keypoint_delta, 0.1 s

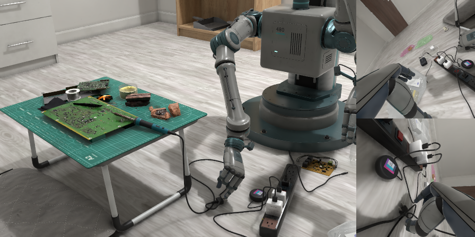R 111 773 1113, -55 82 -17, 31 0 -95, 24, tips 15 17 122, 15 77 123, 7 36 86, -9 31 78, -18 33 70. L 478 564 1085, 0 100 0, 51 0 86, 93, tips 15 10 122, 21 -103 119, 4 -105 123, -13 -106 119, -28 -102 98. Camera 821, -2 42 91, 100 5 0

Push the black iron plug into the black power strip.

R498503499499500504502500495t500500500i499501500m500500500r500500500l500500500 L500501500
